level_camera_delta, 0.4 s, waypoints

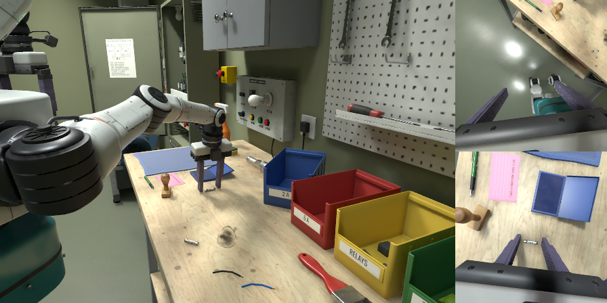R -67 423 969, -8 98 17, 89 0 45, 56. L -485 147 734, 0 100 0, 93 0 -37, 128. Camera 442, 0 29 96, 100 1 0

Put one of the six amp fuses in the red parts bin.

R500503500500500500475 L500500500
